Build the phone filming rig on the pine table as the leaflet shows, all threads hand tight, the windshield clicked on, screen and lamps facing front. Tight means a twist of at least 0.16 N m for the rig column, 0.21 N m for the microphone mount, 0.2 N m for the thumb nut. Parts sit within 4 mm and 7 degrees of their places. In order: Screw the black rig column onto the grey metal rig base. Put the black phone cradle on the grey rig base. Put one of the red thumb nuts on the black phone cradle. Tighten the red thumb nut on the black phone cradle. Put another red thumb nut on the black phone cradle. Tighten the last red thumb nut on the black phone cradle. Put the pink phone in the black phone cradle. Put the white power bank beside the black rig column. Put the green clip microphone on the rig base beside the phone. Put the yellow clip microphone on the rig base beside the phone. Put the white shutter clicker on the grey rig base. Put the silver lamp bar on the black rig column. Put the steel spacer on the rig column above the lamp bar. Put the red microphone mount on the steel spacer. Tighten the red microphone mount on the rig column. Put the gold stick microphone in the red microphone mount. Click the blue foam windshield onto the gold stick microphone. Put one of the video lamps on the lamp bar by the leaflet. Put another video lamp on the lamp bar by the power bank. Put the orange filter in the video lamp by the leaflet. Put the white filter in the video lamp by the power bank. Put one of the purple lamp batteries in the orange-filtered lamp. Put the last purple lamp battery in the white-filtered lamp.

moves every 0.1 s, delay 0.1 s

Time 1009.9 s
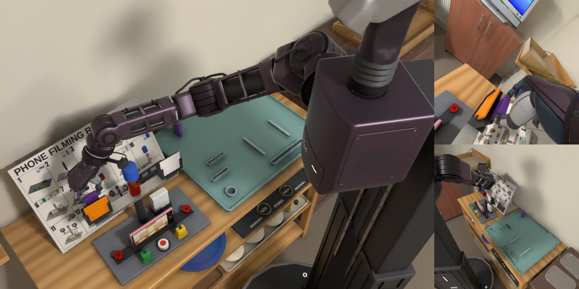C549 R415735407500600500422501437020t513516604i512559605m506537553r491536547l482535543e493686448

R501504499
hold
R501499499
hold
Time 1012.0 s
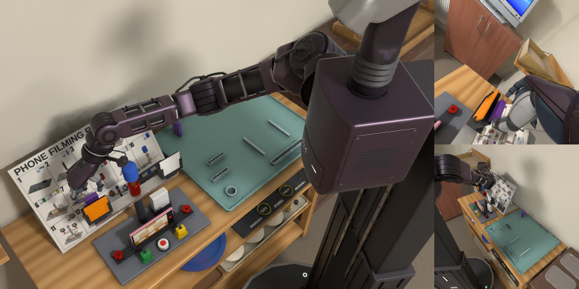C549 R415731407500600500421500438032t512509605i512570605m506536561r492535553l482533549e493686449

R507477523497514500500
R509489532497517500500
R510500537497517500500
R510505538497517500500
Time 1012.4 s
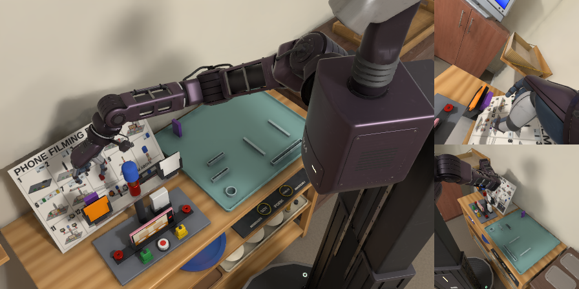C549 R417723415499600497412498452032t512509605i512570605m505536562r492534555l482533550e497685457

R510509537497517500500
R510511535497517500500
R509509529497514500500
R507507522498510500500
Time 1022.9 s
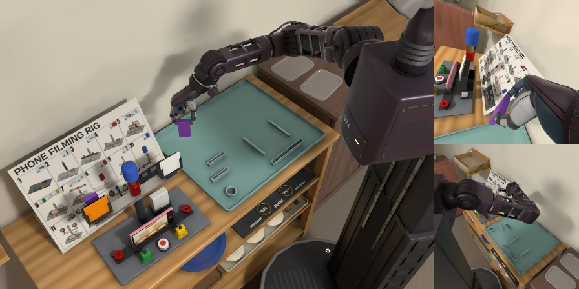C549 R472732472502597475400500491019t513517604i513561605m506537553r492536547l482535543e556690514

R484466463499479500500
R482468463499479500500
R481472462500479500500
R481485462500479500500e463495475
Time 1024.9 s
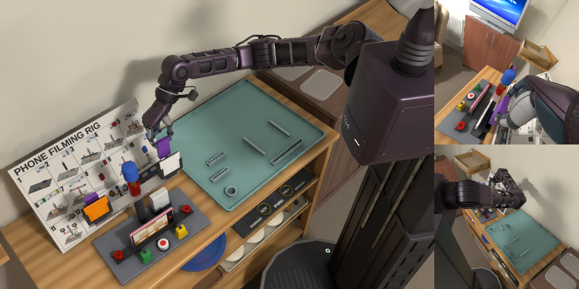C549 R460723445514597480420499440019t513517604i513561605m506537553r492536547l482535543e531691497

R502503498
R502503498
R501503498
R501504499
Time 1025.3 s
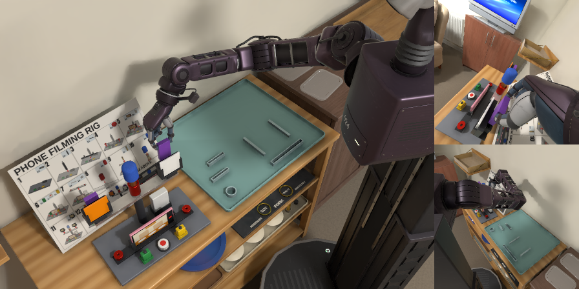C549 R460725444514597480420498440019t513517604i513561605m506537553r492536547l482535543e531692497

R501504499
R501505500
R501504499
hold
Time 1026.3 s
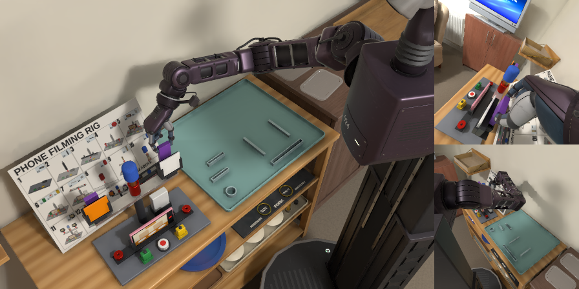C549 R461728444514597480420499440019t513517604i513561605m506537553r492536547l482535543e532693497

R501504499
R501505499
R501506499t503518496
R501506499
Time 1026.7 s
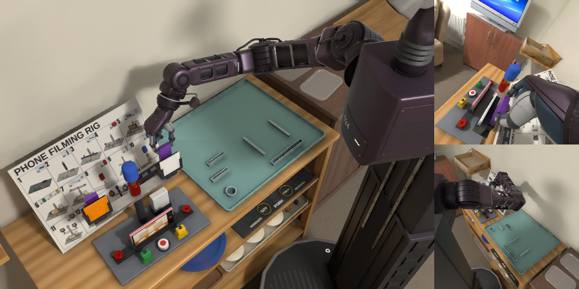C549 R461729445514597480421499439019t513517604i513561605m506537553r492536547l482535543e532693496

R501506499
R501505499
R501505499
R501505499
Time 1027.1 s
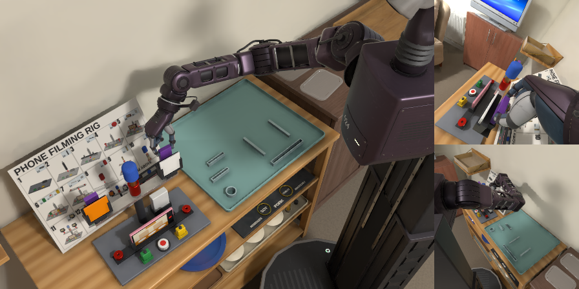C549 R461732445514597480421499439019t514517604i513560605m506537553r492536547l482535543e532694496

R501505499
R501505499
R501506499
R501506499t500518496
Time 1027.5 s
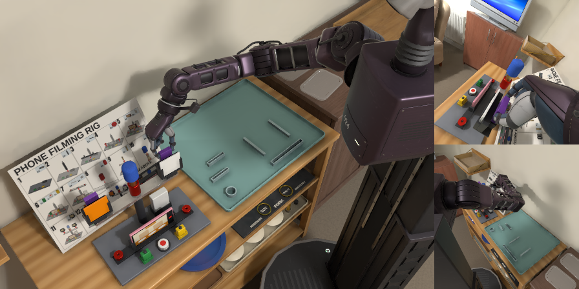C549 R461734445514597480421499439019t514517604i513560605m506537553r492536547l482535543e533695495

R502505499
hold
R501501499
hold
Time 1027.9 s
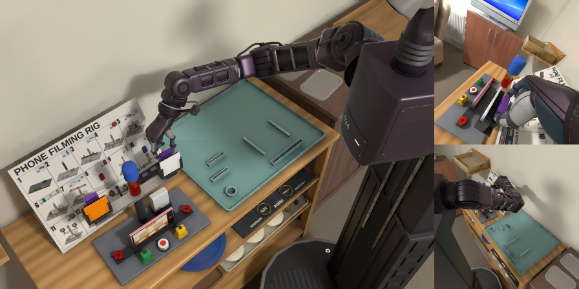C549 R461736445514597480421499439019t513517604i513560605m506537553r492536547l482535543e533695495

hold
R501499499
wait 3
R501500499
hold
Rt500510498i501490498
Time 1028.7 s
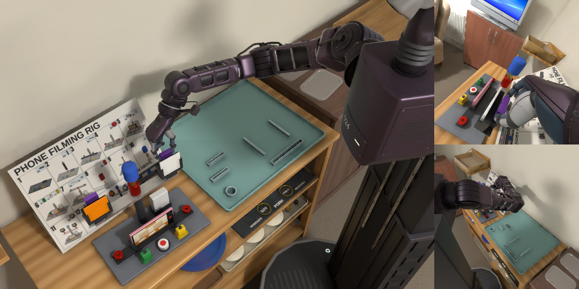C549 R461736445514597480421499439020t513517604i513561605m506537553r492536547l482535543e533695495

Rt500501500i500499500
Rt500498500i500502500
Rt500496500i500504500
Rt500492500i500508500m500500502r500500501l500500501
Rm500500505r500500503l500498502
Rt500496500r500499503l501498505
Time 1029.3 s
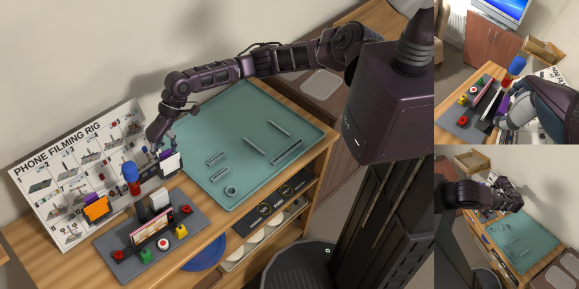C549 R461736445514597480421499439029t513511605i513567605m506537554r492536548l482535543e533695495

Ri500501500m500500505r500498505l500499503
R501494499m500500504r500499503
R501485499m500499504r499501503l500500501
R504475495r500500503l501499503
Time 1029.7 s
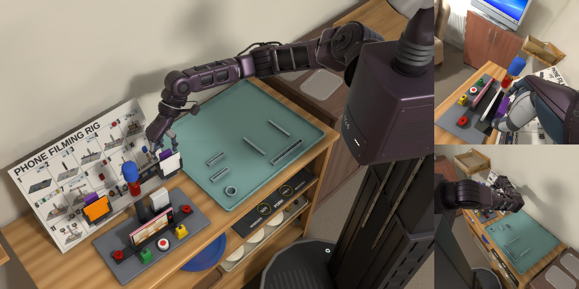C549 R461735445514597480421499439032t513508605i513570605m506537560r492534552l482534547e533695495

R511470486
R519472476r500499502
R526477468
R530483464t499501500
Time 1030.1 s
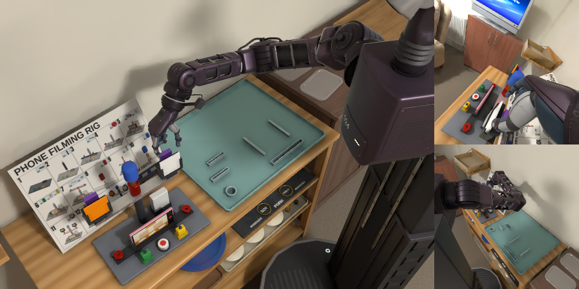C549 R466724438513597481421499439032t513508605i513570605m506536562r492534555l482532550e533693497

R529487465
R524490470
R518493477
R512495485e498498499
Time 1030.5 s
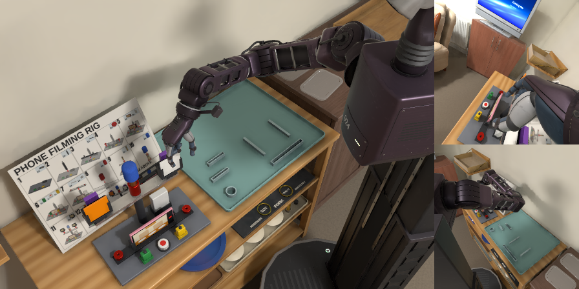C549 R476719426513597481420499439031t512509605i513570605m506536562r492534556l482533550e533694496

R507497492e498496502
hold
hold
hold
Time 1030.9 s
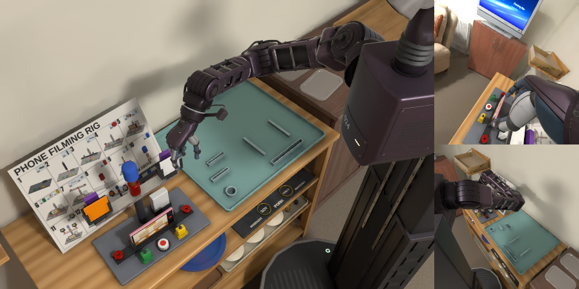C549 R478719423514597481421499439031t512509605i513570605m506536562r492534556l482533550e532694496

hold
hold
hold
hold
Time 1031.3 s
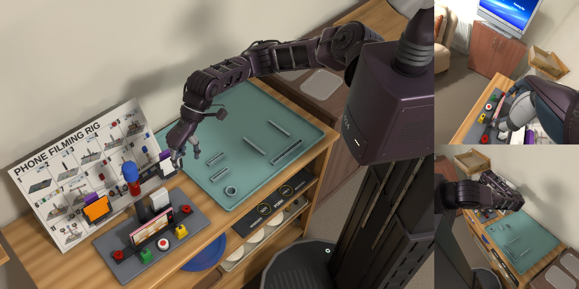C549 R478719423514597480421499439031t512509605i513570605m506536562r492534556l482533550e532694496

hold
hold
hold
hold
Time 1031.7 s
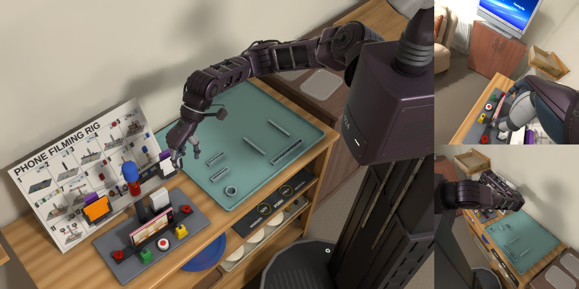C549 R478719423514597480421499439031t512509605i513570605m506536562r492534556l482533550e532694496

done
